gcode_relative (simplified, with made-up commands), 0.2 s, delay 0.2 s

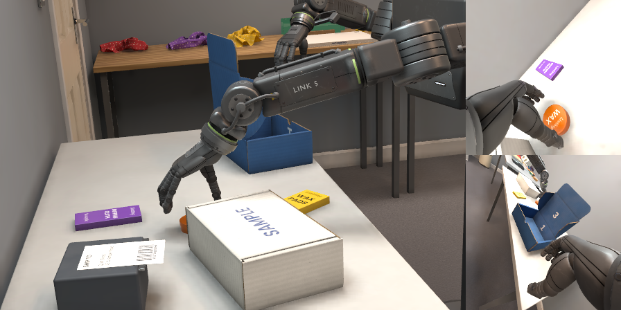R 278 -358 953, 7 5 -100, 82 57 9, 53, tips 12 7 104, 18 72 105, 3 73 105, -10 73 102, -23 72 91. L 722 183 847, 0 0 -100, -94 34 0, 75, tips 13 5 105, 18 -83 105, 3 -83 105, -11 -83 102, -23 -83 88. Base. Camera 998 1267 1270, -30 -91 -29, -94 33 -7

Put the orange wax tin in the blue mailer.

T2 G91 G1 X-0.8 Y-0.1 Z-7.3 A0.0 B0.0 C0.0 S74.9
